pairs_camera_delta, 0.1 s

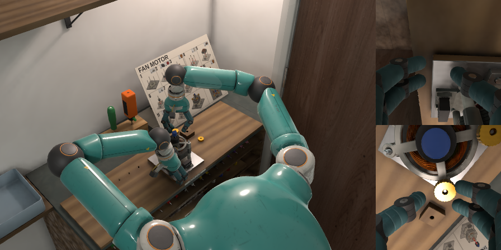R -38 12 1412, 1 77 64, -99 -8 12, 30, tips 0 -23 146, 12 26 148, -12 23 147. L -44 182 1351, 20 59 78, -70 -47 53, 27, tips 0 22 145, 12 -21 146, -12 -22 146. Base. Camera 1046, -1 -77 -64

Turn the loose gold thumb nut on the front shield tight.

R: position x=-9 y=+7 z=-6 rotation rx=+0.0 ry=+0.2 rz=-0.2 grip=-3 thumb thumb_x=+0 thumb_y=+1 thumb_z=+0 index index_x=+0 index_y=-5 index_z=-1 middle middle_x=+0 middle_y=-2 middle_z=+0 | L: position x=-1 y=+11 z=+6 rotation rx=-1.7 ry=+0.2 rz=-0.5 grip=+4 thumb thumb_x=+0 thumb_y=+5 thumb_z=+2 index index_x=+0 index_y=+1 index_z=+0 middle middle_x=+0 middle_y=+0 middle_z=+0 | base forward=+0 left=+0 turn_left=+0.0
